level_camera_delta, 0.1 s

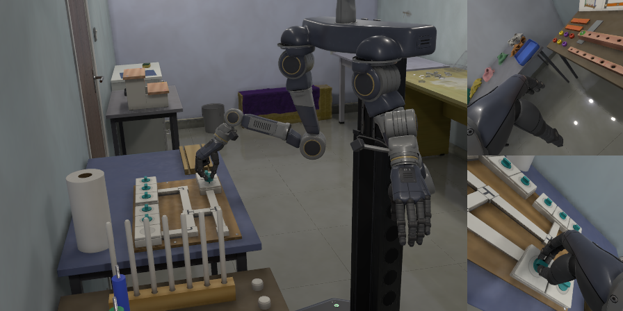R -132 702 1821, 0 100 0, -98 0 -22, 6, tips 14 36 124, 23 57 125, 5 56 124, -10 43 56, -22 42 51. L 342 556 1062, 0 100 0, 9 0 100, 96, tips 15 12 123, 21 -106 124, 4 -106 125, -13 -107 122, -28 -104 102. Base. Camera 772, -2 33 95, 100 6 0

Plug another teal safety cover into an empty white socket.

R500502500500500500494t501515495i499493497m500493496r500500500l500500500 L500500500 B500500500
